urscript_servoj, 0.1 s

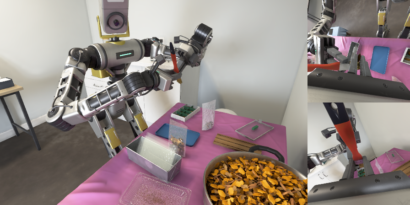R joints 48 41 -39 105 124 -51 -37, 448 -28 323, 6 100 -7, 97 -7 -25, 25. L joints 77 25 -51 91 108 -95 -110, 418 10 306, -25 -60 -76, -10 80 -60, 9. Torso joints 352. Base. Camera 845 -591 520, -62 66 -42, 74 67 -4
servoj([0.8455, 0.7111, -0.6778, 1.8385, 2.1591, -0.8841, -0.6480]) # right
rq_move(197) # right
servoj([1.3381, 0.4295, -0.8924, 1.5853, 1.8875, -1.6615, -1.9274]) # left
rq_move(234) # left
set_torso([0.352])
set_base([0.000, 0.000, 0.0000])

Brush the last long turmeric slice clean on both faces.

servoj([0.8708, 0.7073, -0.6751, 1.8263, 2.1598, -0.8944, -0.6303]) # right
rq_move(220) # right
rq_move(235) # left
set_base([0.000, 0.000, -0.0002])
